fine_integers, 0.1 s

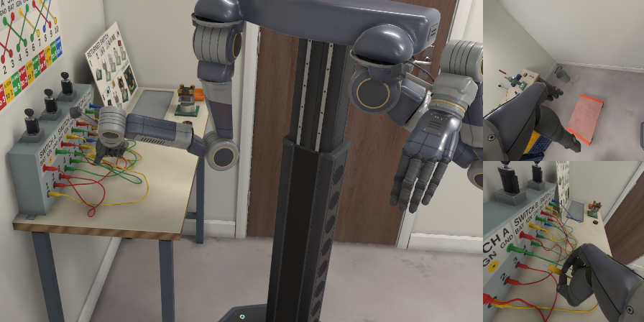R 247 -497 126, 18 -34 -92, -89 -45 -1, 0, tips 18 37 106, 19 53 108, 7 44 64, -10 42 57, -22 41 52. L 265 367 406, 0 0 -100, -100 0 0, 96, tips 15 12 123, 21 -106 124, 4 -106 125, -13 -107 122, -28 -104 102. Base. Camera 1074 550 885, -72 -48 -50, -58 81 5
24719,-49744,12595,24673,-15188,5092,0,1759,3704,10610,1906,5272,10765,684,4441,6357,-1029,4233,5674,-2162,4149,5158,26543,36727,40573,22201,-22200,0,9600,1502,1201,12308,2110,-10567,12423,399,-10621,12530,-1255,-10690,12154,-2816,-10437,10222,0,0,0

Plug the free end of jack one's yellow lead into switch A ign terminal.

28602,-52472,13827,24926,-14566,5328,49,1839,4331,10311,1995,4753,10471,683,4538,6322,-1034,4336,5614,-2108,4151,5160,26561,36741,40548,22200,-22208,-1,9600,1502,1201,12308,2111,-10567,12423,399,-10621,12530,-1255,-10690,12154,-2816,-10437,10222,8,-11,0
